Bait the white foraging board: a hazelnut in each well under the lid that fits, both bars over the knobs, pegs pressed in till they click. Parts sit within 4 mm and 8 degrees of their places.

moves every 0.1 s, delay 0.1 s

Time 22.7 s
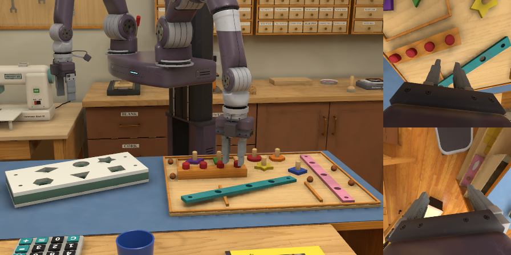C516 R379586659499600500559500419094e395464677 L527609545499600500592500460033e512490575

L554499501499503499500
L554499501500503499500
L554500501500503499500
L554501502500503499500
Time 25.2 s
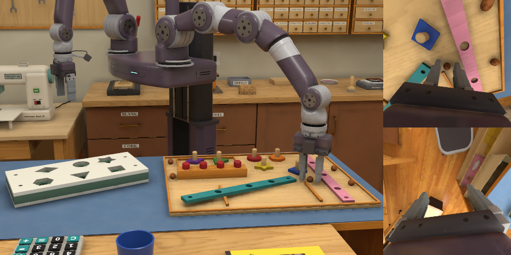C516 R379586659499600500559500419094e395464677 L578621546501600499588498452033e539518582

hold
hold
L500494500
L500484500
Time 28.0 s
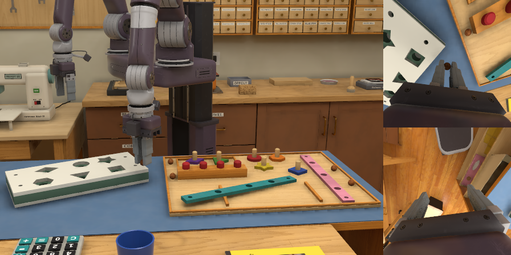C516 R379586659499600500559500419094e396464677 L462607540501600500585499448017e466487571

L445500499499501501500
L445501499
L448503499500501501500
L453507499
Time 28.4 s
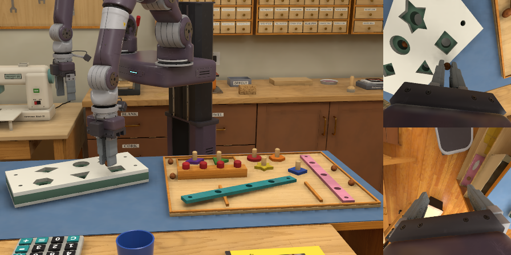C516 R379586659499600500559500419094e396464677 L435607539500600499585499447017e451490573

L465512499
L481515500
L492513501
L498506501
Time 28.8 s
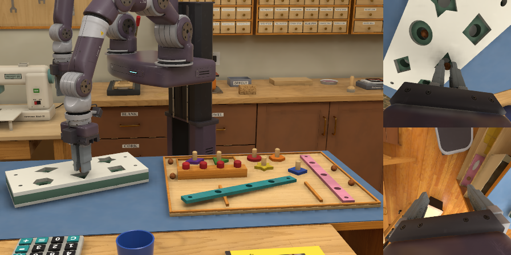C516 R379586659499600500559500419094e396464677 L420612539500600500584500446017e442498573

hold
hold
hold
L500499501500500500515
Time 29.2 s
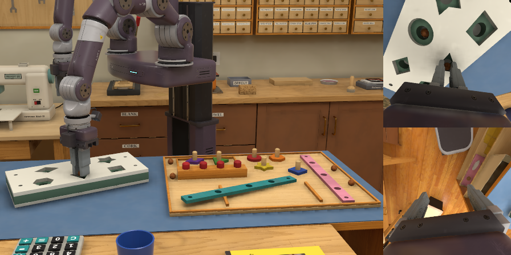C516 R379586659499600500559500419094e396464677 L419614539499600499584500446017e442500573

hold
hold
hold
L504495501
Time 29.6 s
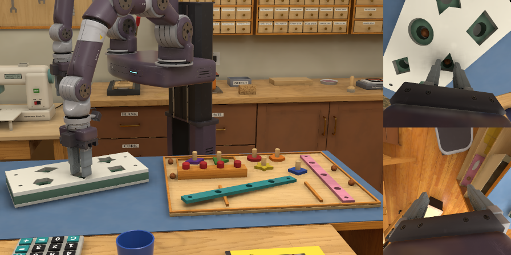C516 R379586659499600500559500419094e396464677 L419614539499600500584500446032e442500573

L511489501500498500500
L523486501499494500500
L537489501499490500500
L548493502500488500500
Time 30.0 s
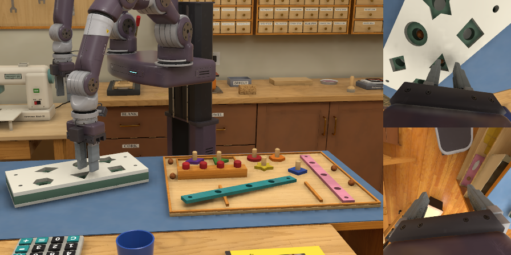C516 R379586659500600500559500419094e396464677 L424610538499600499586500450032e445495573

L554496502500487500500
L556498503500486500500
L556499504500486500500
L555499504499486499500
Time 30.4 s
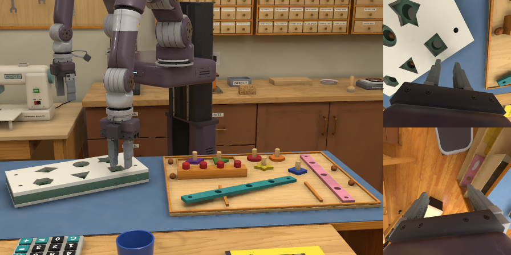C516 R379586659500600500559500419094e396464677 L450608539498600498595501470032e459490571

L556499504499486499500
L556499505499486499500
L556500506500486499500
L555499507500485499500
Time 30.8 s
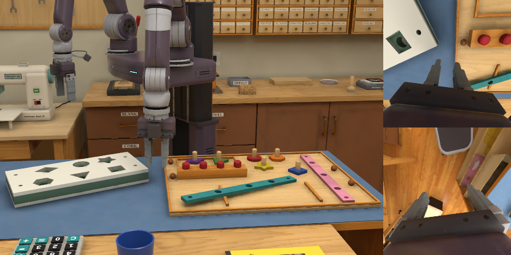C516 R379586659500600500559500419094e395464677 L474608540499600497600501491032e475487570

L555499508499485499500
L556499508499486499500
L556499508500486499500
L556499509500486499500
